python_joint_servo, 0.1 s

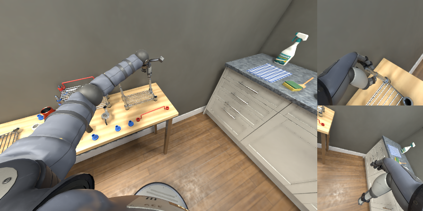R joints 104 110 -68 124 -78 85 -172, 330 -450 321, 0 0 -100, 99 14 0, 96, tips 15 -12 123, 21 106 124, 4 106 125, -13 107 122, -28 104 102. L joints 74 27 -62 60 40 -69 46, 766 243 157, 9 -2 -100, -96 -27 -8, 21, tips 16 -30 124, 24 -65 125, 6 -67 125, -10 -41 59, -22 -41 53. Torso joints 725. Camera 127 19 576, 66 16 -74, 24 -97 0
right.servo_j([1.817, 1.927, -1.189, 2.167, -1.369, 1.478, -2.999])
right.gripper.move(0.096)
right.move_thumb(0.015, -0.012, 0.123)
right.move_index(0.021, 0.106, 0.124)
right.move_middle(0.004, 0.106, 0.125)
right.move_ring(-0.013, 0.107, 0.122)
right.move_little(-0.028, 0.104, 0.102)
left.servo_j([1.300, 0.466, -1.076, 1.041, 0.690, -1.200, 0.811])
left.gripper.move(0.021)
left.move_thumb(0.016, -0.030, 0.124)
left.move_index(0.024, -0.065, 0.125)
left.move_middle(0.006, -0.067, 0.125)
left.move_ring(-0.010, -0.041, 0.059)
left.move_little(-0.022, -0.041, 0.053)
torso.move(0.725)

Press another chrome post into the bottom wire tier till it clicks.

right.servo_j([1.817, 1.928, -1.189, 2.166, -1.369, 1.477, -3.000])
left.servo_j([1.345, 0.464, -1.057, 1.048, 0.709, -1.255, 0.787])
left.gripper.move(0.024)
left.move_thumb(0.015, -0.028, 0.124)
left.move_index(0.023, -0.066, 0.125)
left.move_middle(0.006, -0.066, 0.125)
left.move_ring(-0.010, -0.041, 0.061)
left.move_little(-0.022, -0.041, 0.056)
